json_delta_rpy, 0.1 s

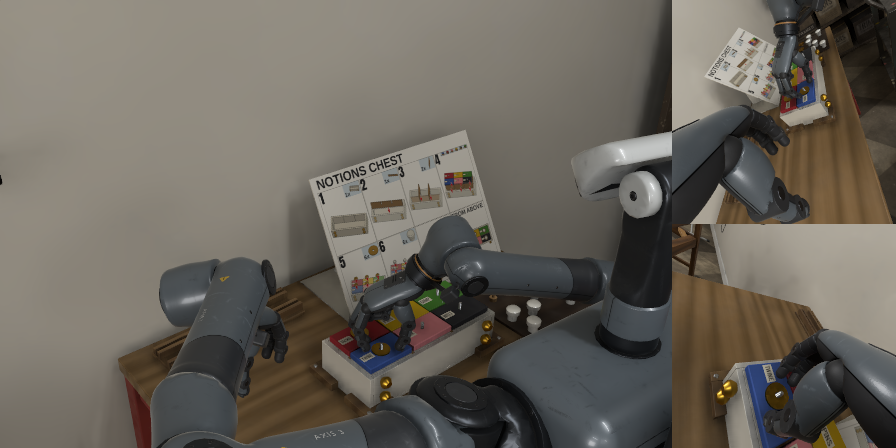R 494 -1 106, -1 3 -100, 63 78 2, 40, tips 17 18 123, 26 74 124, 6 74 124, -13 40 65. L 438 260 209, 1 0 -100, -52 85 0, 66, tips 17 -6 124, 27 -88 125, 6 -88 125, -13 -40 67. Base. Camera -333 623 936, 73 -47 -50, -54 -84 0

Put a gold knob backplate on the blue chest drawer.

{"right": {"position": {"x": 2.1, "y": -5.3, "z": 10.5}, "grip": 0.44, "thumb": {"thumb_x": 0.0, "thumb_y": -2.2, "thumb_z": 0.4}, "index": {"index_x": -0.1, "index_y": 2.1, "index_z": 0.4}, "middle": {"middle_x": 0.0, "middle_y": 1.5, "middle_z": 0.4}, "ring": {"ring_x": 0.0, "ring_y": 0.0, "ring_z": 1.6}}, "left": {"grip": 0.69}}
